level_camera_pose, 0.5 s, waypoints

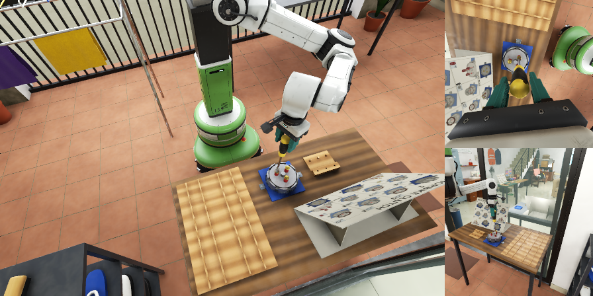R 163 609 422, 0 100 0, -61 0 79, 44. Base. Camera 884, -6 83 56, 100 7 0
R541652356500600500439500579044 B500500500

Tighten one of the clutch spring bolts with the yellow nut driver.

R541652356500600500439500579000
